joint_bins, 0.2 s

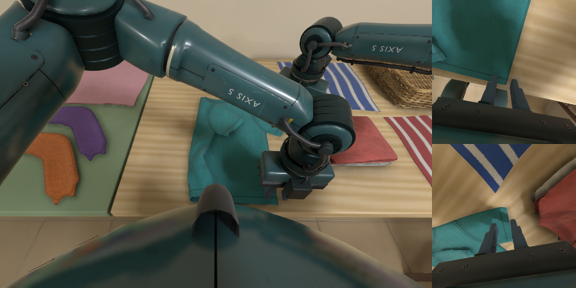R joints 97 40 -107 90 -84 75 -98, 510 -197 33, 2 3 -100, -54 -84 -4, 26. L joints 103 -13 -107 97 -79 72 -75, 284 -127 28, 1 5 -100, -2 -100 -5, 27. Torso joints 303. Base. Head 0 52. Camera 105 0 424, 62 0 -79, 0 -100 0

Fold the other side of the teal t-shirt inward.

126 127 128 127 127 127 130 61 128 128 128 128 128 128 128 62 128 128 128 128 128 128
